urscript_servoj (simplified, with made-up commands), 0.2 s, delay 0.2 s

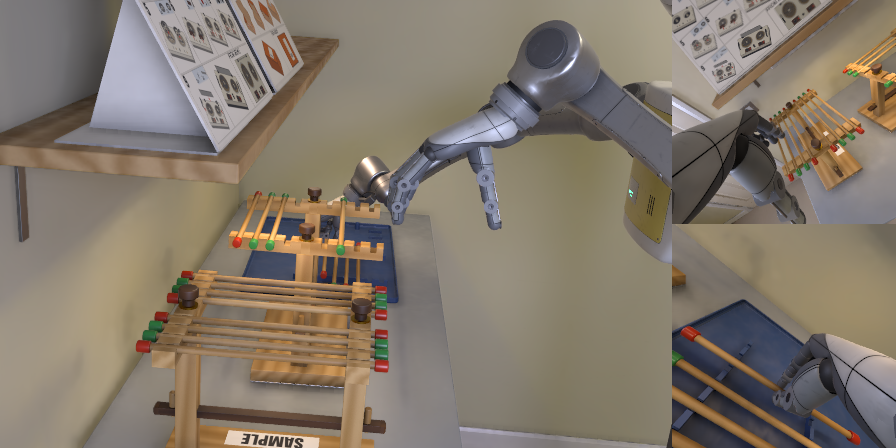R joints 51 65 -80 73 61 -24 38, 727 -509 57, 0 0 -100, 100 3 0, 0, tips 17 39 134, 17 60 136, 7 47 73, -11 45 64. L joints 22 86 8 130 80 -89 46, 519 429 461, 0 0 -100, -100 0 0, 104, tips 9 10 133, 25 -112 135, 6 -113 135, -11 -113 131. Torso joints 891. Base. Camera 615 1404 755, 4 -95 -31, -100 -7 6
right: servoj([0.8831, 1.1298, -1.3904, 1.2744, 1.0634, -0.4119, 0.6668])
right: rq_move(255)
right: set_thumb([0.017, 0.039, 0.134])
right: set_index([0.017, 0.060, 0.136])
right: set_middle([0.007, 0.047, 0.073])
right: set_ring([-0.011, 0.045, 0.064])
left: servoj([0.3885, 1.4974, 0.1384, 2.2742, 1.3906, -1.5458, 0.7969])
left: rq_move(0)
left: set_thumb([0.009, 0.010, 0.133])
left: set_index([0.025, -0.112, 0.135])
left: set_middle([0.006, -0.113, 0.135])
left: set_ring([-0.011, -0.113, 0.131])
set_torso([0.891])
set_base([0.000, 0.000, 0.0000])

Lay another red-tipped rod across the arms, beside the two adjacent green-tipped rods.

right: servoj([0.9789, 1.2680, -1.3646, 1.4912, 1.0812, -0.5361, 0.7504])
right: set_thumb([0.017, 0.045, 0.132])
right: set_index([0.018, 0.054, 0.134])
right: set_middle([0.007, 0.048, 0.072])
right: set_ring([-0.011, 0.046, 0.063])
left: servoj([0.3901, 1.4974, 0.1365, 2.2733, 1.3904, -1.5457, 0.7966])
